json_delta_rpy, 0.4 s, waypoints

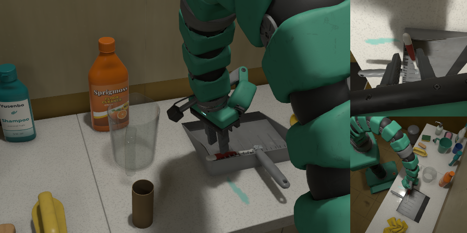R 315 -488 92, -16 -18 -97, 87 -49 -6, 30. Camera 130 213 676, 31 -75 -58, -91 -42 5

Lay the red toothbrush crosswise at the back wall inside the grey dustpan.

{"arm": {"position": {"x": 1.8, "y": 3.0, "z": -27.8}, "rotation": {"roll": 3.6, "pitch": -5.2, "yaw": -0.7}}}
